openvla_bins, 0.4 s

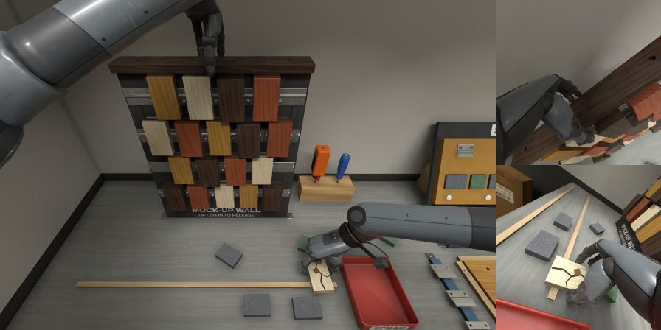R 197 296 663, -1 84 54, -99 -8 11, 32, tips 15 12 123, 26 78 125, 6 44 70, -13 40 62. L -73 -221 499, -1 76 65, -1 65 -76, 76, tips 17 0 123, 28 -92 125, 6 -92 125, -17 -92 121. Base. Head 0 40. Camera 676, 0 -77 -64

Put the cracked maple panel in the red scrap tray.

128 109 113 128 128 128 45 128 128 128 128 128 128 128 128 125 128 128 126 128 127 127 128 128 128 199 128 127 128 128 128 128 128 128 128 128 128 128 128 128 128 128 128
